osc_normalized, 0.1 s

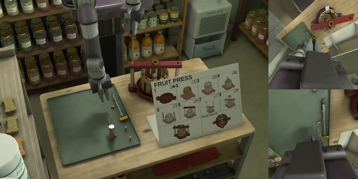R 484 -174 971, 0 14 -99, 0 99 14, 15. L 387 -1 1245, -1 0 -100, 69 72 -1, 9. Base. Camera 1646 -447 2173, -68 25 -69, 34 94 1

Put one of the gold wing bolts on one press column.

[0.000, 0.000, 0.000, 0.000, 0.000, 0.000, 0.68, -0.001, 0.002, -0.004, 0.000, 0.000, 0.000, 1.00, 0.000, 0.000, 0.000]
